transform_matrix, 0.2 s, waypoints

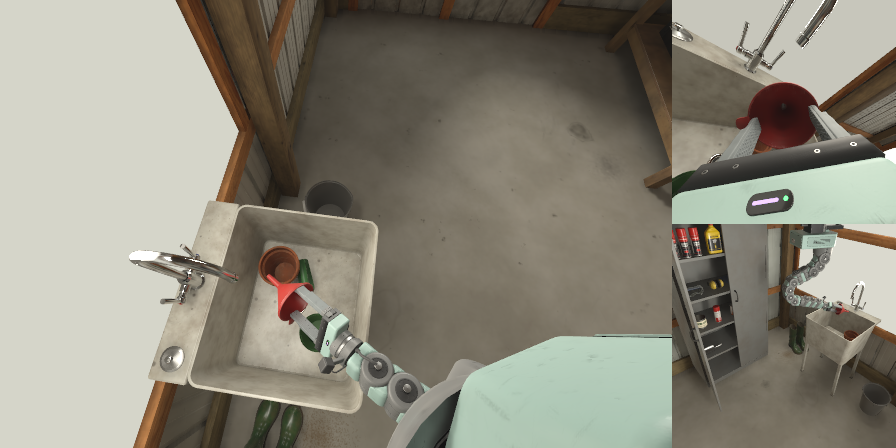R 362 -72 987, 92 -25 -30, 8 -63 77, 83. Base. Camera 244 -50 1734, 16 -33 -93, -90 -43 0
matrix: 0.382 0.084 0.920 0.362 0.734 -0.632 -0.247 -0.072 0.561 0.770 -0.304 0.987; gripper: 0.083
base: 0.000 0.000 0.000

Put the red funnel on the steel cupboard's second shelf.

matrix: 0.382 0.084 0.920 0.361 0.734 -0.632 -0.247 -0.071 0.561 0.770 -0.304 0.986; gripper: 0.110
base: -0.009 0.005 0.029
